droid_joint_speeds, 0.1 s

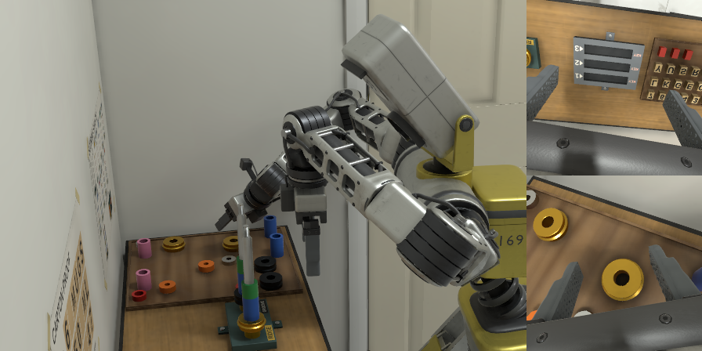R joints 107 68 -125 121 -140 82 109, 462 -404 84, 49 -53 -69, -73 -68 0, 70. L joints 146 59 -106 115 130 -107 58, 305 245 322, 0 0 -100, 0 100 0, 110. Torso joints 273. Base. Camera 363 1465 945, 1 -93 -37, -100 1 -5

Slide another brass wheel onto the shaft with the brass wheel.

[-0.33, -0.10, -0.07, -0.12, -0.27, -0.16, 0.27, 0.36, 0.00, 0.01, 0.00, 0.01, 0.00, 0.00, 0.00, 0.00, 0.000, 0.000, 0.000, 0.00]
